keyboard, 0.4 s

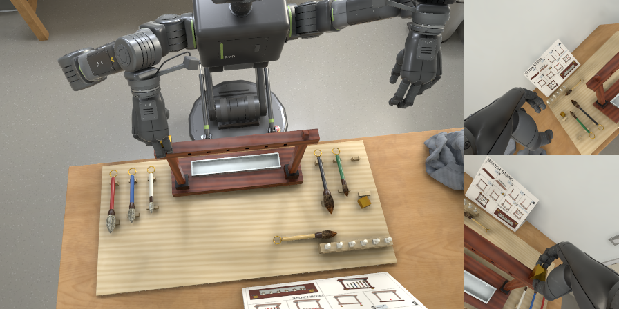R -168 753 373, 0 100 0, 10 0 -99, 23, tips 15 29 124, 24 66 125, 7 67 125, -10 42 56, -22 42 51. L 355 675 459, 1 100 1, 8 -1 100, 42, tips 15 -18 124, 24 -75 125, 7 -75 125, -10 -40 66, -21 -39 60. Base. Camera 1090, -1 91 41, 100 2 0

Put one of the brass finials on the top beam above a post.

R> f7 l1 x15
